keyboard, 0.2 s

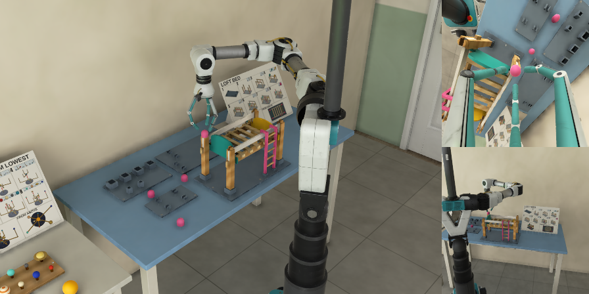R -66 1036 1865, 0 100 0, -71 0 71, 46, tips 0 -30 200, 25 15 200, -26 15 199. Base. Camera 1296, 0 52 85, 100 0 0

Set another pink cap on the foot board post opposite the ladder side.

> a1 r4 s5 q1 x1
